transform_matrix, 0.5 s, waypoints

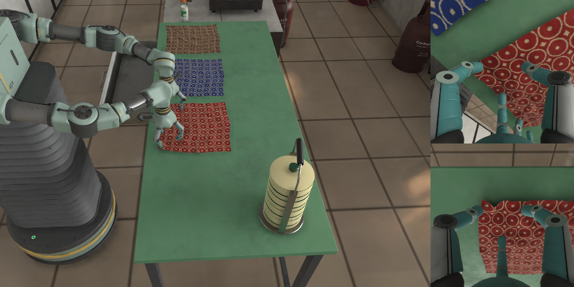R 635 -84 831, 0 0 -100, 50 87 0, 76, tips 0 -46 147, 40 23 147, -40 23 147. L 641 107 826, 0 1 -100, 100 1 0, 77, tips 0 46 147, 40 -23 146, -40 -23 146. Base. Camera 771 -1046 1847, 4 67 -74, 100 -5 1
right matrix: -0.866 0.501 -0.005 0.635 0.501 0.866 0.000 -0.084 0.004 -0.002 -1.000 0.831; gripper: 0.076; thumb: 0.000 -0.046 0.147; index: 0.040 0.023 0.147; middle: -0.040 0.023 0.147
left matrix: -0.005 1.000 0.002 0.641 1.000 0.005 0.007 0.107 0.007 0.002 -1.000 0.826; gripper: 0.077; thumb: 0.000 0.046 0.147; index: 0.040 -0.023 0.146; middle: -0.040 -0.023 0.146
base: 0.000 0.000 0.000

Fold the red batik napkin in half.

right matrix: -0.865 0.502 -0.004 0.641 0.502 0.865 0.003 -0.077 0.005 0.000 -1.000 0.831; gripper: 0.077; thumb: 0.000 -0.047 0.147; middle: -0.041 0.023 0.146
left matrix: -0.005 1.000 0.003 0.642 1.000 0.005 0.008 0.107 0.008 0.003 -1.000 0.819; gripper: 0.076; thumb: 0.000 0.047 0.146; index: 0.041 -0.023 0.146; middle: -0.040 -0.024 0.146
